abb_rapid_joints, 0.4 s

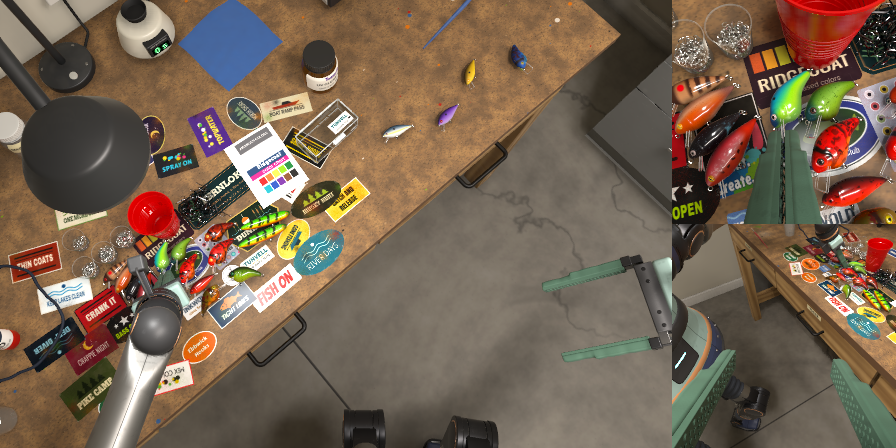R joints 81 39 -43 96 -52 90 -28, 376 -65 288, -24 79 -56, 97 20 -13, 80. L joints -32 80 32 109 -121 70 50, 427 541 18, 45 27 -85, 54 -84 1, 1. Torso joints 321. Camera 292 219 982, 26 2 -97, 8 -100 0
T_ROB_R: MoveAbsJ [81.4,38.6,-43.1,96.2,-51.5,90.3,-27.6], vmax, fine, tool0;
T_ROB_R: g_MoveTo 80.0;
T_ROB_L: MoveAbsJ [-32.3,80.1,32.0,108.6,-121.4,69.9,49.7], vmax, fine, tool0;
T_ROB_L: g_MoveTo 1.1;
Set_torso [321.4];

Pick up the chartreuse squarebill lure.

T_ROB_L: MoveAbsJ [-32.4,76.9,34.9,109.5,-122.1,72.5,46.9], vmax, fine, tool0;
T_ROB_L: g_MoveTo 0.3;
